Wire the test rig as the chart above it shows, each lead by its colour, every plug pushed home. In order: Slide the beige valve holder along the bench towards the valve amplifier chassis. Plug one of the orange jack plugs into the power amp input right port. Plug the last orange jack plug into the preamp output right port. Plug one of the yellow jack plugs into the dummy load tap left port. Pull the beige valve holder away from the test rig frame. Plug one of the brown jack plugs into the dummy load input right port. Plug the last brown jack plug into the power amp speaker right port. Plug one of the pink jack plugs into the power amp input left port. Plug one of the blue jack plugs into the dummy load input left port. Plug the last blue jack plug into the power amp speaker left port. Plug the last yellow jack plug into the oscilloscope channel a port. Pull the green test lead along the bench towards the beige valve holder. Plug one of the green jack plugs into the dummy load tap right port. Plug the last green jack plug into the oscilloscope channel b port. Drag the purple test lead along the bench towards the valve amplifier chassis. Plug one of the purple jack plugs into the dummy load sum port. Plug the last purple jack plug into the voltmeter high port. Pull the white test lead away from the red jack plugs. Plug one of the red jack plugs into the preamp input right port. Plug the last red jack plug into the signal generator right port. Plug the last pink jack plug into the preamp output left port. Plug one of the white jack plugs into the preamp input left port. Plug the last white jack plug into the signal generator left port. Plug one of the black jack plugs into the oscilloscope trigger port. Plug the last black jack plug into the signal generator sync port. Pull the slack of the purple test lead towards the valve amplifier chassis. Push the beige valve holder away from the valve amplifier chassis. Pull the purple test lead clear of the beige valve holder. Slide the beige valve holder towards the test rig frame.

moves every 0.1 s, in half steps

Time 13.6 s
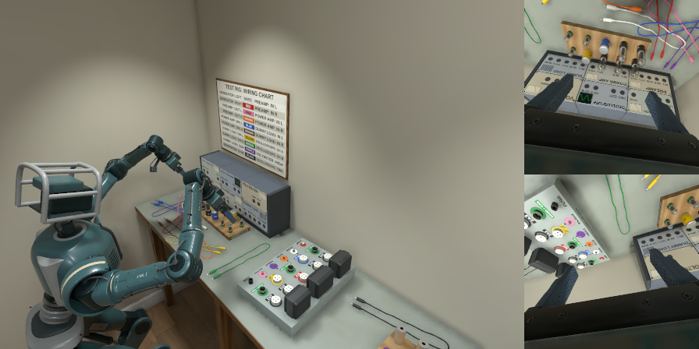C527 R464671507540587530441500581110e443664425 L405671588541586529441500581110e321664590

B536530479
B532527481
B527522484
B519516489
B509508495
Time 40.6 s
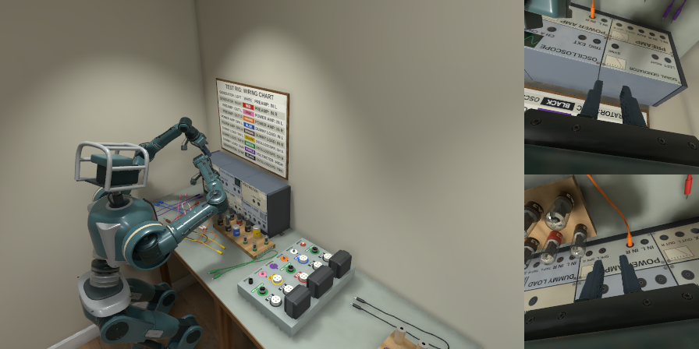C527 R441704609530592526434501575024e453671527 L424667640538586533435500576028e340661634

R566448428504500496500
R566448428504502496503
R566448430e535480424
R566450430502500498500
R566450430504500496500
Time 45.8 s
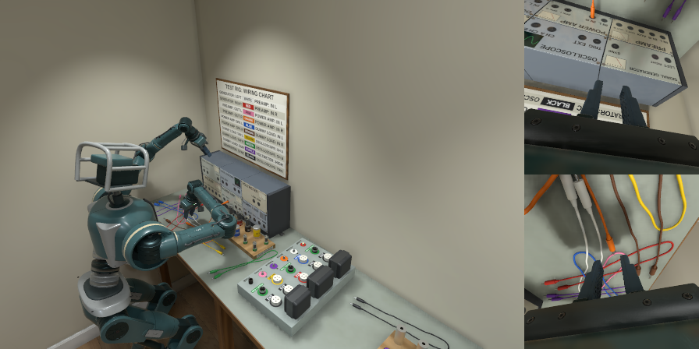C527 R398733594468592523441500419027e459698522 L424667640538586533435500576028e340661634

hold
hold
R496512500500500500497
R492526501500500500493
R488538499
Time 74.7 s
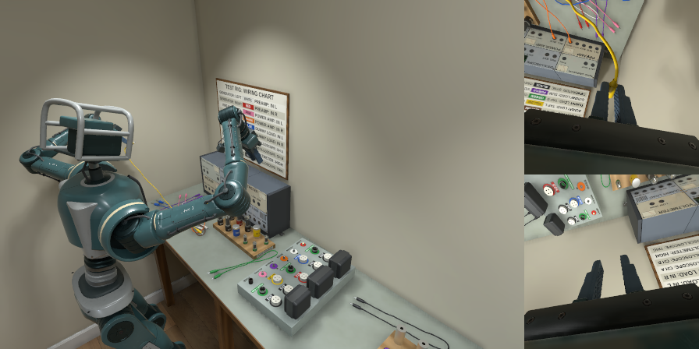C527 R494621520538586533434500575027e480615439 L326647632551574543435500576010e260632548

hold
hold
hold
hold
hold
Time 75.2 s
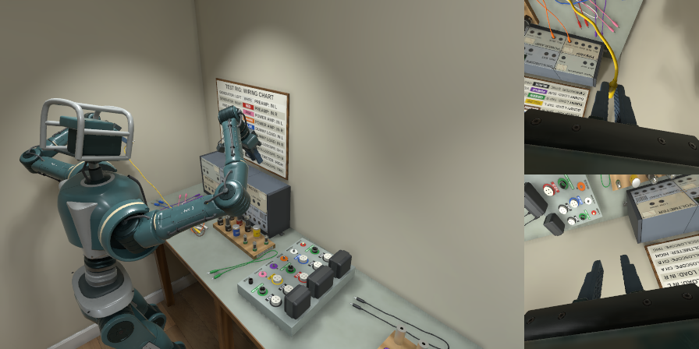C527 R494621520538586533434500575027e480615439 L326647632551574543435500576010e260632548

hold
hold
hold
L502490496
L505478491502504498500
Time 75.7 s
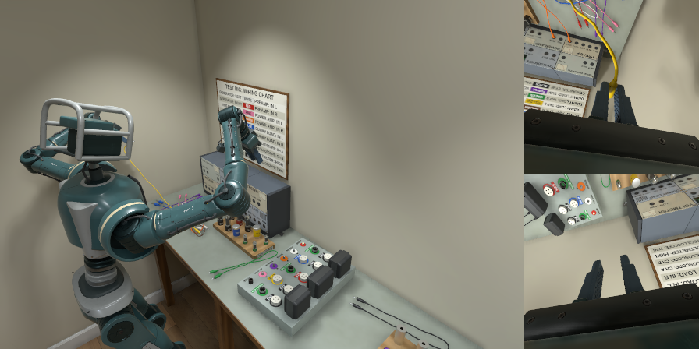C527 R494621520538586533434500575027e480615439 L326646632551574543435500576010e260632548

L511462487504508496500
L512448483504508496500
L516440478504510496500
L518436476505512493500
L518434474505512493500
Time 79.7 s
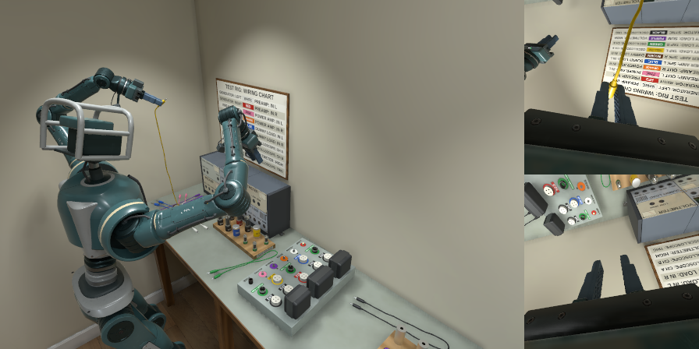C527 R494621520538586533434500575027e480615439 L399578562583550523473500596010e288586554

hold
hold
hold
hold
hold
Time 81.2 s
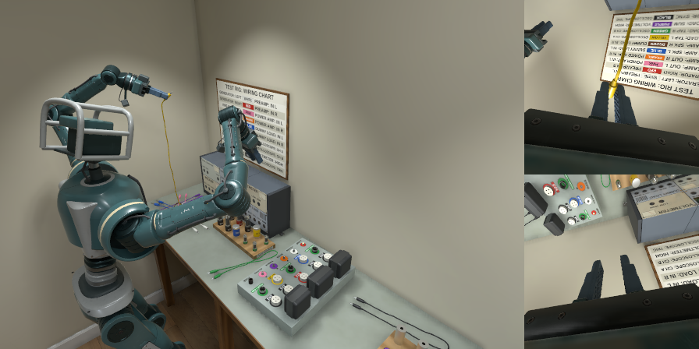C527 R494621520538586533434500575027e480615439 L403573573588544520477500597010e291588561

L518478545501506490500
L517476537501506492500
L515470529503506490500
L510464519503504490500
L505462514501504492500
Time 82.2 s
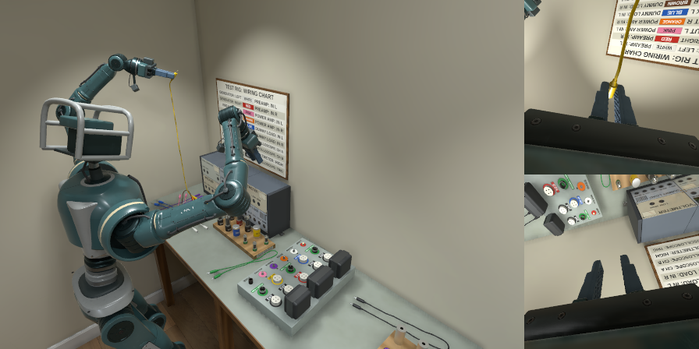C527 R494621520538586533434500575027e480615439 L409554585595528512487499599010e300587567

L505466508499504494500e521500514
L504472504500504496500
L502482504500502496500
hold
hold
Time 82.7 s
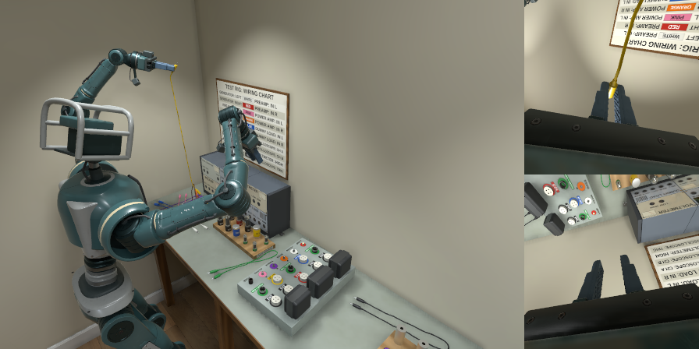C527 R494621520538586533434500575027e480615439 L409548586597524510490500599010e304586569

L500500500
hold
hold
hold
hold
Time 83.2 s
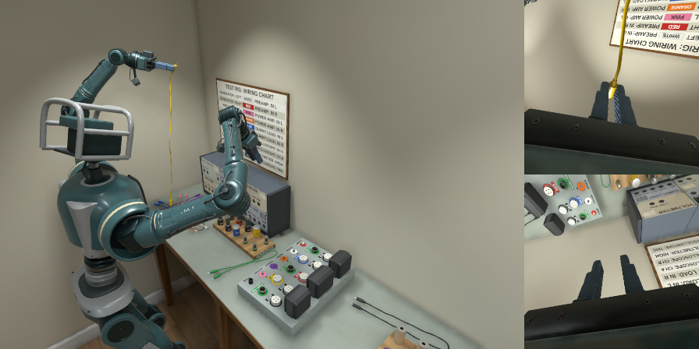C527 R494621520538586533434500575027e480615439 L409548586597524510490500599010e304586569

hold
hold
hold
hold
hold
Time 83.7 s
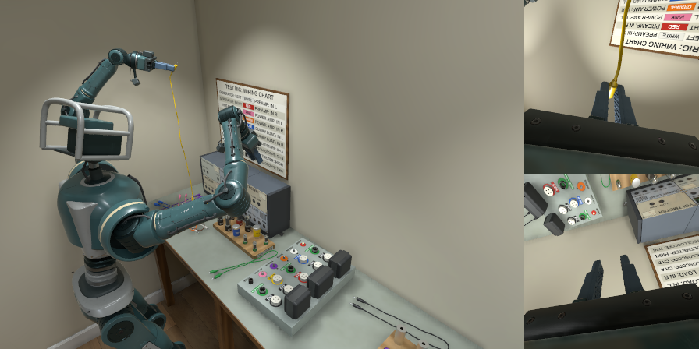C527 R494621520538586533434500575027e480615439 L409548586597524510490500599010e304586569

hold
hold
hold
hold
hold
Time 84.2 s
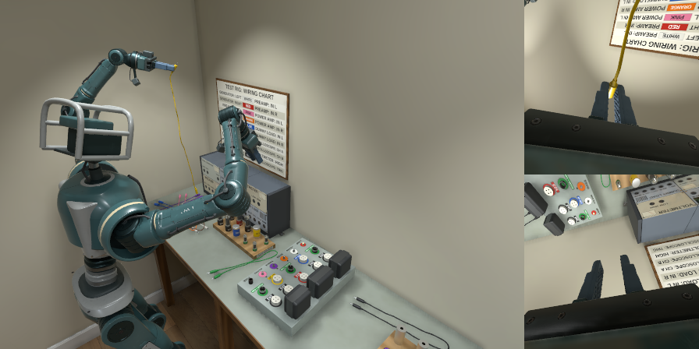C527 R494621520538586533434500575027e480615439 L409548586597524510490500599010e304586569

hold
hold
hold
hold
hold
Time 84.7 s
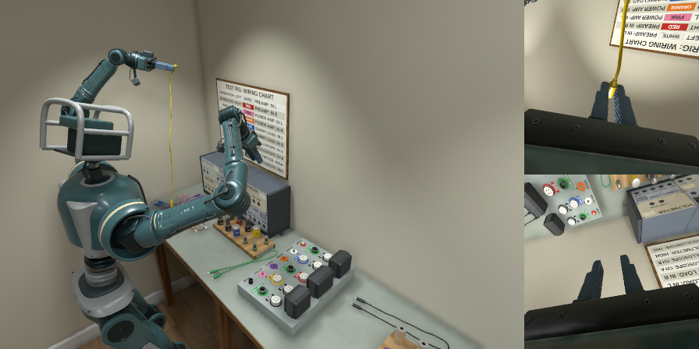C527 R494621520538586533434500575027e480615439 L409548586597524510490500599010e304586569

hold
hold
hold
hold
hold
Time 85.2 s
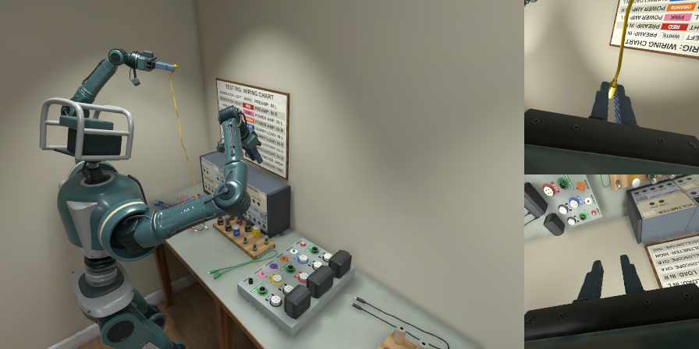C527 R494621520538586533434500575027e480615439 L409548586597524510490500599010e304586569

hold
hold
hold
hold
hold
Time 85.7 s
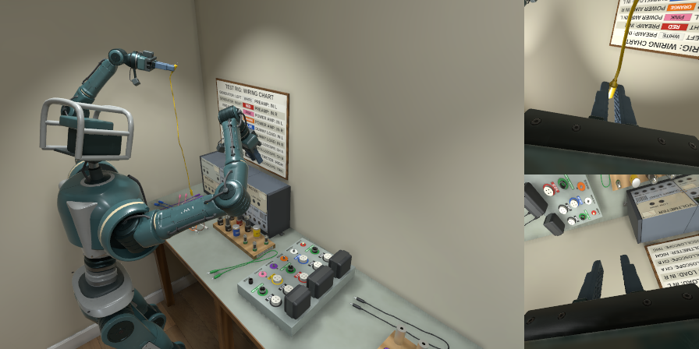C527 R494621520538586533434500575027e480615439 L409548586597524510490500599010e304586569

hold
hold
hold
hold
hold
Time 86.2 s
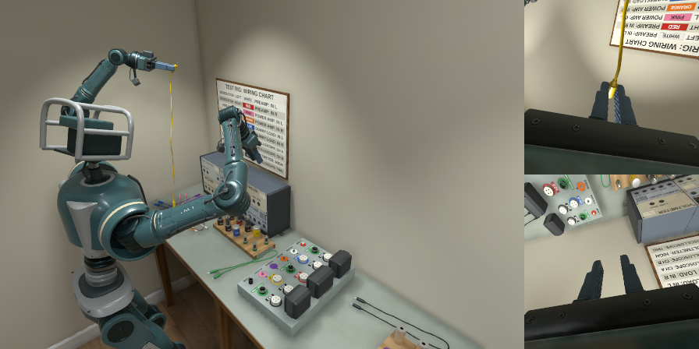C527 R494621520538586533434500575027e480615439 L409548586597524510490500599010e304586569

hold
hold
hold
hold
hold
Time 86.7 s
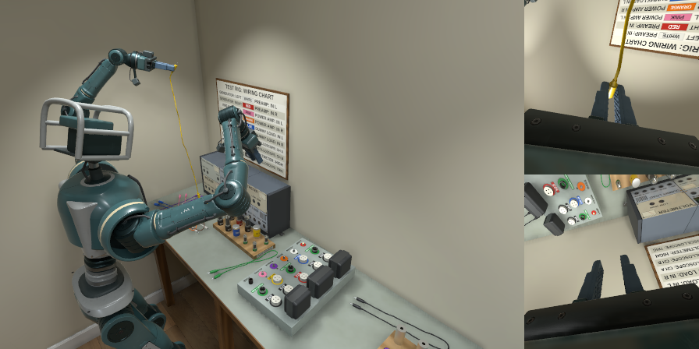C527 R494621520538586533434500575027e480615439 L409548586597524510490500599010e304586569

hold
hold
hold
hold
hold
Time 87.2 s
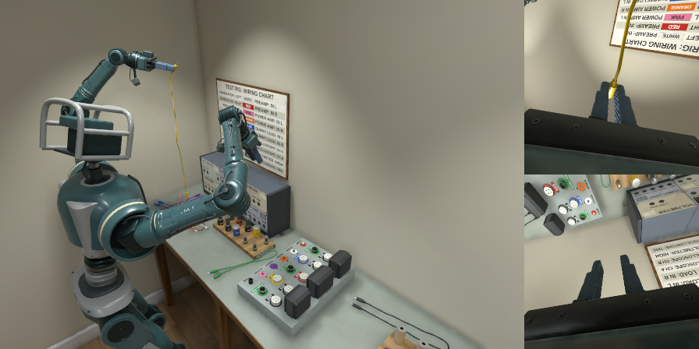C527 R494621520538586533434500575027e480615439 L409548586597524510490500599010e304586569

hold
hold
hold
hold
hold
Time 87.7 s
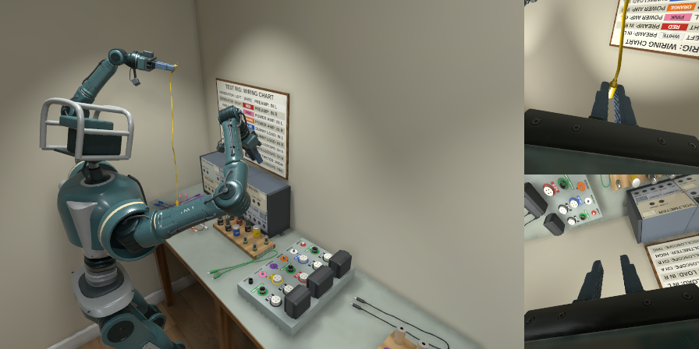C527 R494621520538586533434500575027e480615439 L409548586597524510490500599010e304586569

hold
hold
hold
hold
hold
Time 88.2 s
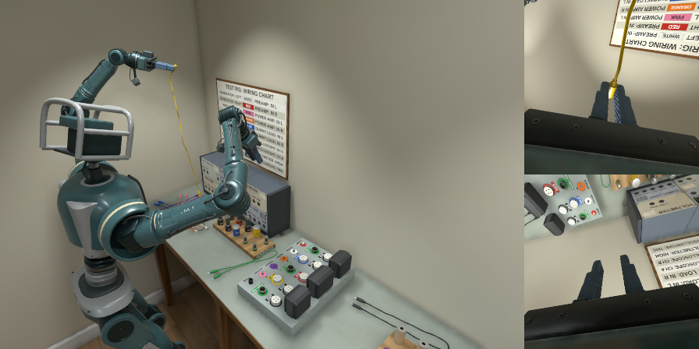C527 R494621520538586533434500575027e480615439 L409548586597524510490500599010e304586569

hold
hold
hold
hold
hold
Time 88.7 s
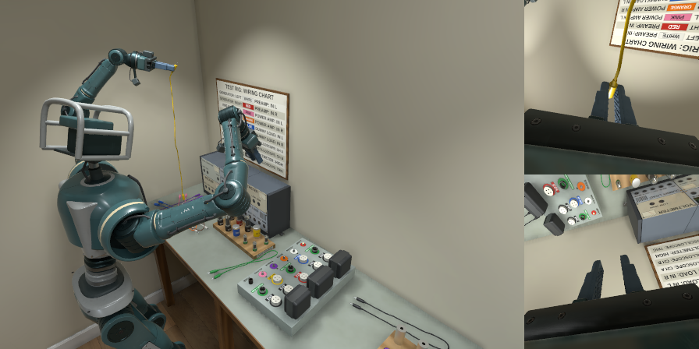C527 R494621520538586533434500575027e480615439 L409548586597524510490500599010e304586569

hold
hold
hold
hold
hold
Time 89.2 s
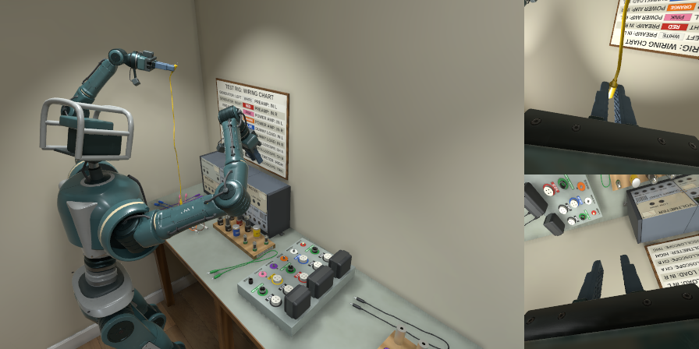C527 R494621520538586533434500575027e480615439 L409548586597524510490500599010e304586569

hold
hold
hold
hold
hold
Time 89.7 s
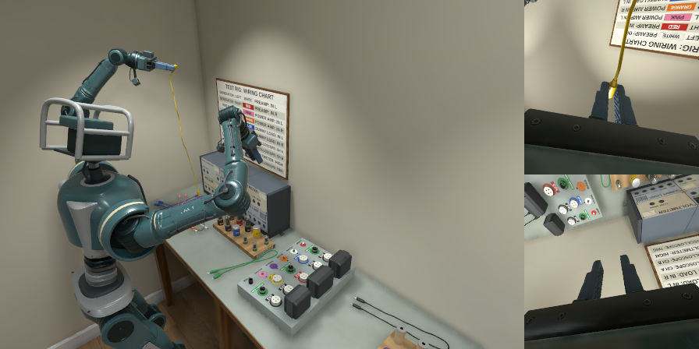C527 R494621520538586533434500575027e480615439 L409548586597524510490500599010e304586569

hold
hold
hold
hold
hold
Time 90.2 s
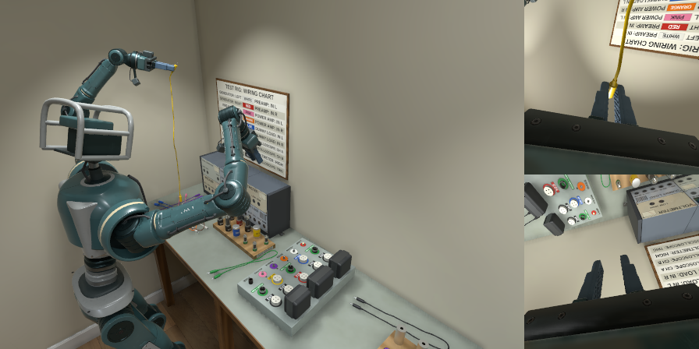C527 R494621520538586533434500575027e480615439 L409548586597524510490500599010e304586569

hold
hold
hold
hold
hold
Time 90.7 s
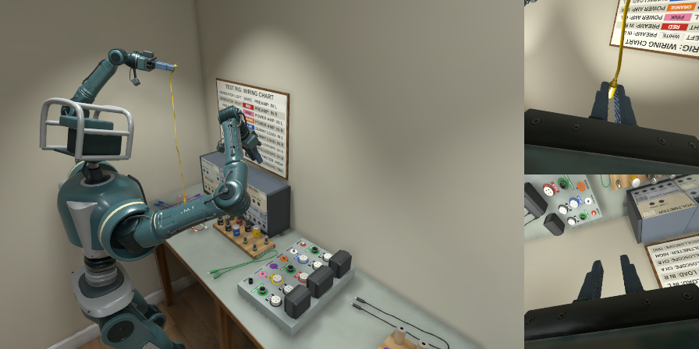C527 R494621520538586533434500575027e480615439 L409548586597524510490500599010e304586569

hold
hold
hold
hold
hold
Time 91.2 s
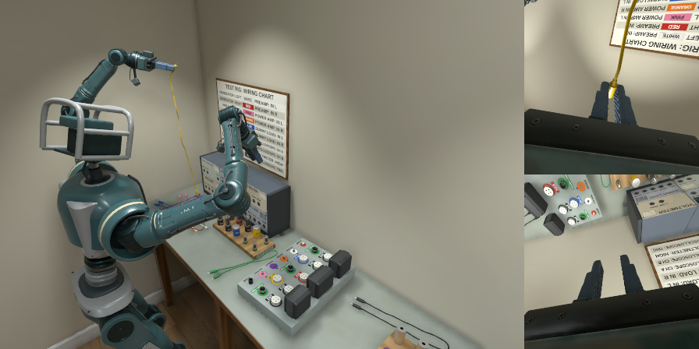C527 R494621520538586533434500575027e480615439 L409548586597524510490500599010e304586569

hold
hold
hold
hold
hold
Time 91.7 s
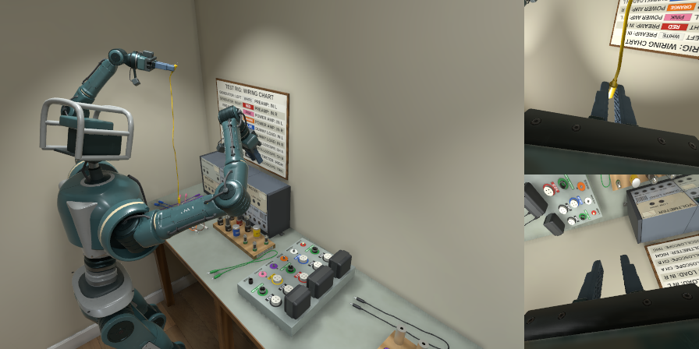C527 R494621520538586533434500575027e480615439 L409548586597524510490500599010e304586569

hold
hold
hold
hold
hold
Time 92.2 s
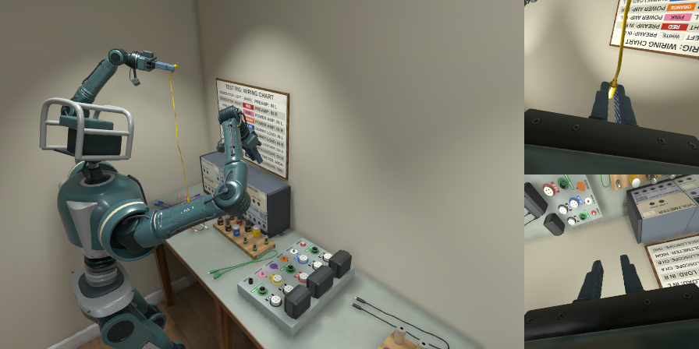C527 R494621520538586533434500575027e480615439 L409548586597524510490500599010e304586569

hold
hold
hold
hold
hold
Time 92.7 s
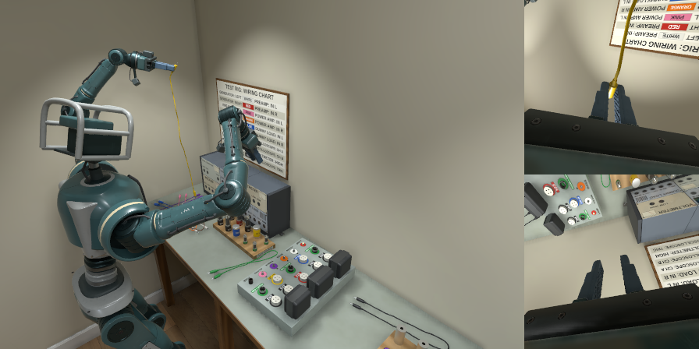C527 R494621520538586533434500575027e480615439 L409548586597524510490500599010e304586569

hold
hold
hold
R492514497
R482534496498502502500
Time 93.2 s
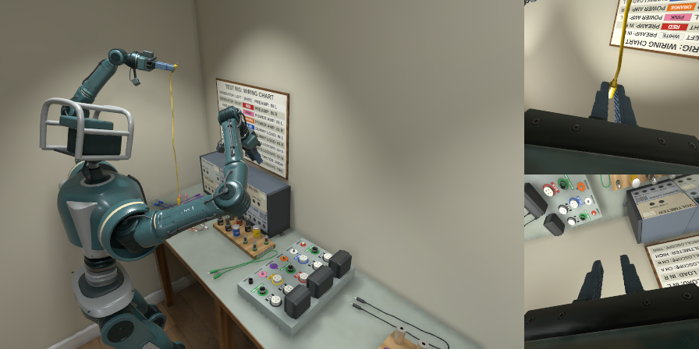C527 R493622520538586533434500575027e480615439 L409548586597524510490500599010e304586569

R469558493496502504500
R457578488495502507500
R450590485493504509500
R448594485493504509500
R449596487495502509500e507532487
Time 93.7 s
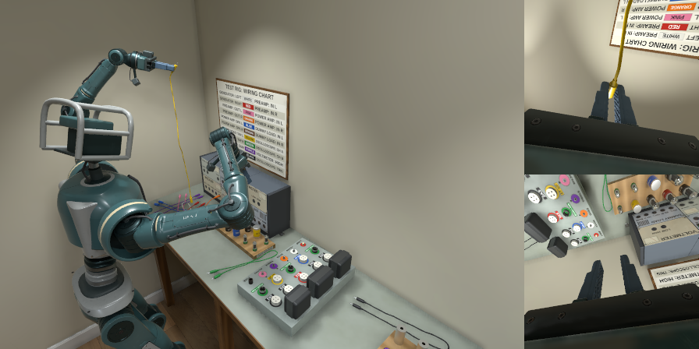C527 R482644517534590528437500577027e483624435 L409548586597524510490500599010e304586569

R447598487495502509500e505530491
R446596485493504509500
R446594485493504509500
R447596487495502509500
R447596487495502509497
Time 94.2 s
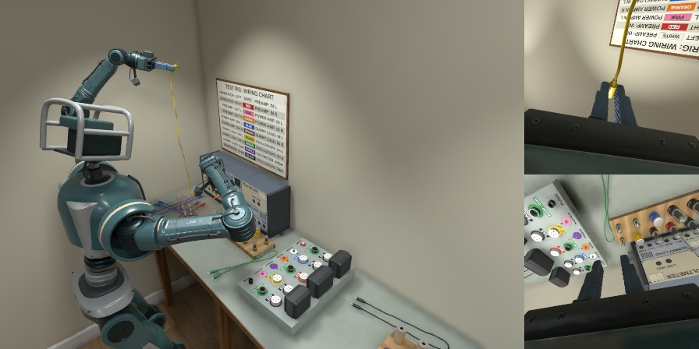C527 R467671513528593522439500579027e485634435 L409548586597524510490500599010e304586569

R446596485493502509500
R446594485495502509500e501538514
R446596485495504509500e499538516
R449594487495504509500
R449594487495502507500
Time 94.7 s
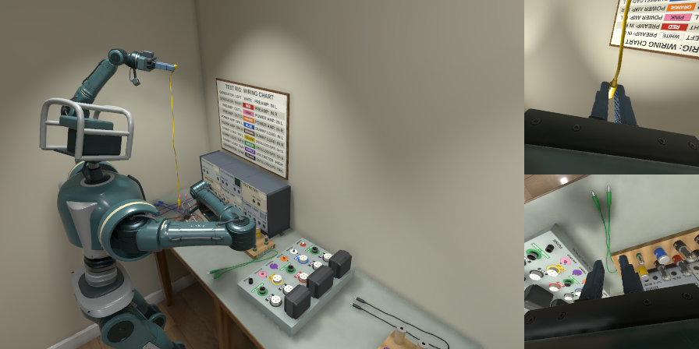C527 R453697509521596516442500581024e485646439 L409548586597524510489500599010e304587569

R451594486495502507500
R463594489497502506500
R475592492496502504500e493546509
R487584495
R496576498
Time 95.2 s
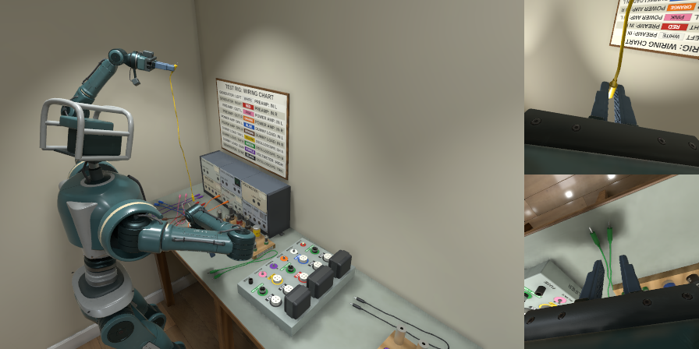C527 R444723507518598511443501582024e483659443 L409548586597524510490500599010e304587569

R500558500
R500536500
R500518500
hold
hold
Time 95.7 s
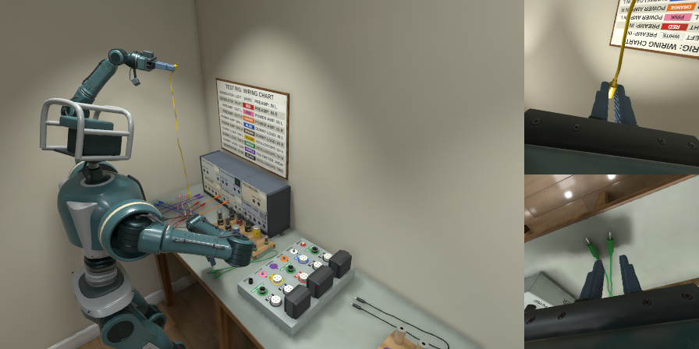C527 R444732507518598512443501582024e481664443 L409548586597524510490500599010e304586569

hold
hold
hold
hold
hold
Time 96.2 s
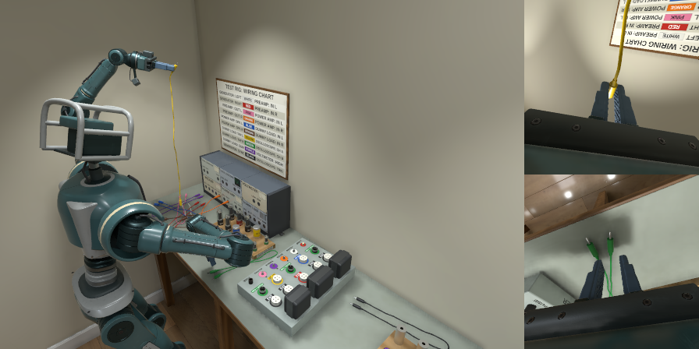C527 R444732507518598512443500582024e481664443 L409548586597524510490500599010e304587569

hold
hold
R500502500
R500512500500502502500
R500524500500504502500
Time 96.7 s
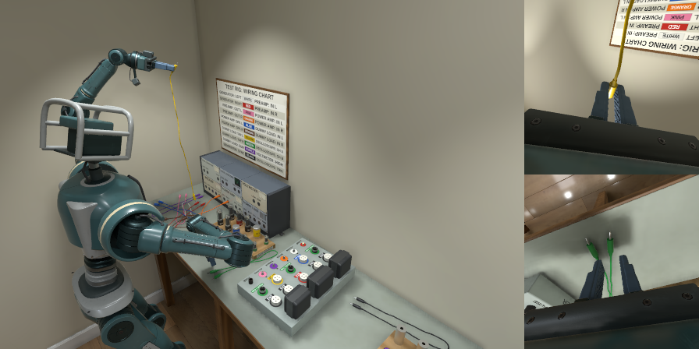C527 R444733507517598512443500583024e481665443 L409548586597524510490500599010e304587569

R502536500500504500500
R500544502500506500500
R500542502e494516505
R500536500500504500500e496510504
R502524500502502500500
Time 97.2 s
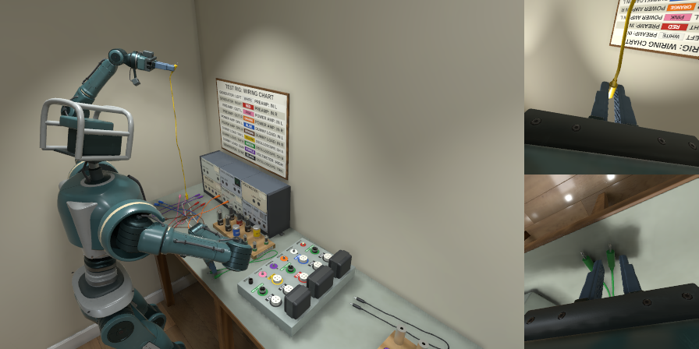C527 R444744507517598511447500585024e479670444 L409548586597524510490500599010e304586569

R504516496
R511506489500494500500
R518502480500490500500
R524500476500490500500
R526500474500488500500
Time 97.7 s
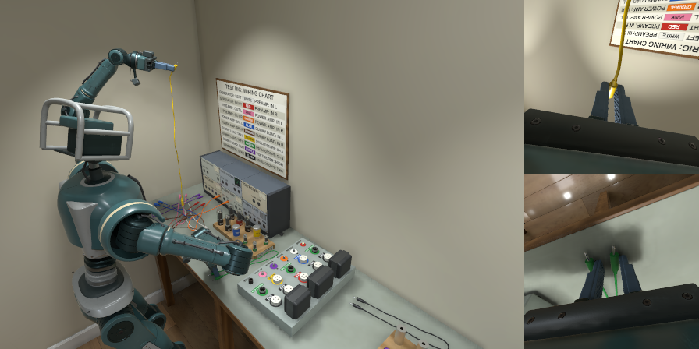C527 R448746503517598512443500582024e480669438 L409548586597524510490500599010e304587569

R528500473500488500500
R528500473500488500500
R526500474500488500500
R526500474500488500500
R528500473500488500500
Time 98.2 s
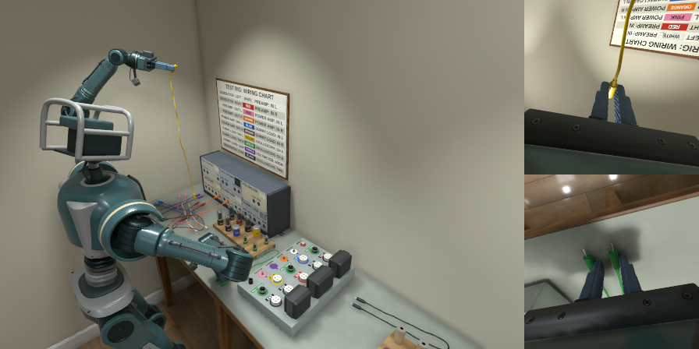C527 R456746496515598514433499575024e481664427 L409548586597524510490500599010e304587569

R528500473500488500500
R524500476500490500500e500480474
R518498480500492500500
R511488489
R504476498
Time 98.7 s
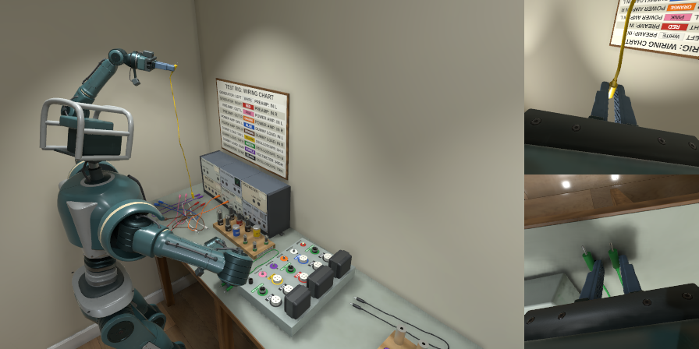C527 R461745490514598516427499569024e481660419 L410548586597524510490500599010e304586569

R498458504
R495442507
R491426511
R490416517500498500503
R490420527500496498500e510466521
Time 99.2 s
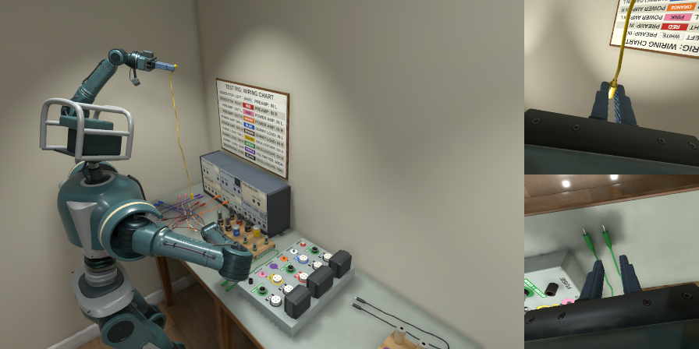C527 R460727493514598516427499568027e482653418 L409548586597524510490500599010e304586569

R492432543502490496505e512470539
R496454569508482495500e509484555
R501474592511474493504e508496568
R502484604511468491500e507496576
R502486606513468493505e501498574
